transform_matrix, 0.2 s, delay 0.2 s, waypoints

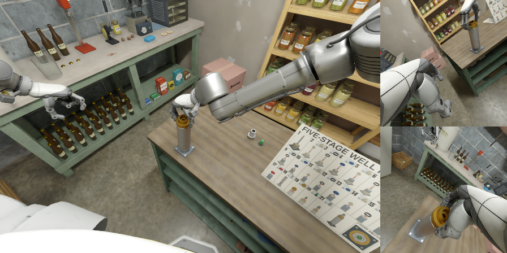R 552 183 214, 0 0 -100, 38 93 0, 53, tips 13 14 134, 26 83 136, 7 84 135, -10 44 67. L 434 600 252, -4 -6 -100, -86 50 0, 37, tips 13 -14 128, 16 -88 129, 7 -47 80, -11 -43 71. Base. Camera 129 27 708, 62 18 -76, 28 -96 0
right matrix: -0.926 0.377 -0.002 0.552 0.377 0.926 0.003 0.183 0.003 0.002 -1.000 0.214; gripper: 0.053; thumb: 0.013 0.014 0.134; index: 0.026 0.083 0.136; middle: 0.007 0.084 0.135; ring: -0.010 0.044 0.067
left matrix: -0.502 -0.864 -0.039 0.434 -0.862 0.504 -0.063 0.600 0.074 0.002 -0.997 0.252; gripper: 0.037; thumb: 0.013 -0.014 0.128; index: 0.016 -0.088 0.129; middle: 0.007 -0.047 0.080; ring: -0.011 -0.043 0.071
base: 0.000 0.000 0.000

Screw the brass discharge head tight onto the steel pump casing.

right matrix: -0.421 0.907 -0.003 0.554 0.907 0.421 0.009 0.181 0.010 0.001 -1.000 0.214; gripper: 0.038; thumb: 0.016 0.048 0.127; index: 0.024 0.066 0.133; middle: 0.007 0.067 0.131; ring: -0.010 0.045 0.062
left matrix: -0.513 -0.857 -0.039 0.434 -0.855 0.515 -0.063 0.600 0.074 0.001 -0.997 0.252; middle: 0.007 -0.047 0.079; ring: -0.011 -0.044 0.070
